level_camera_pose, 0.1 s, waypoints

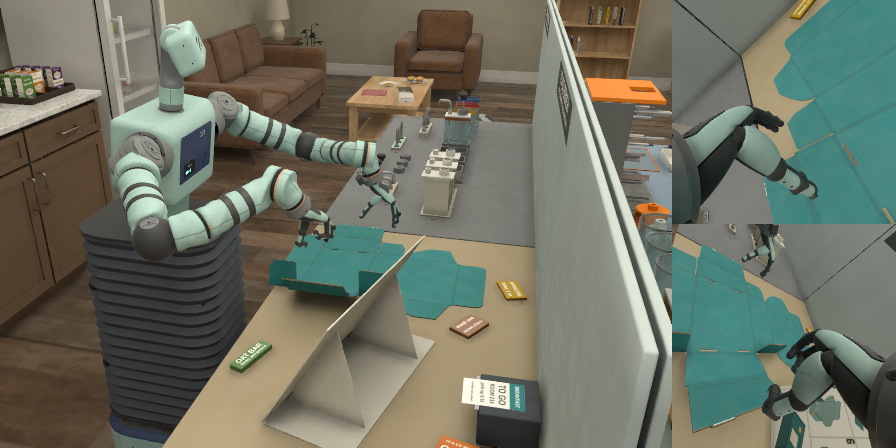R -52 693 1399, -1 100 0, 87 1 50, 28, tips 13 11 91, 13 68 92, 5 36 62. L 121 791 1764, -28 96 -4, -96 -28 1, 81, tips 13 10 103, 17 -89 104, 3 -90 105. Base. Camera 878, 0 41 91, 100 1 0
R487673600499600500587501550028t500500500i500500500m500500500 L530698691472596496404472501081t500500500i500500500m500500500 B500500500

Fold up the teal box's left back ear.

R487673600499600500587501549029 L534697696470595492408469476081
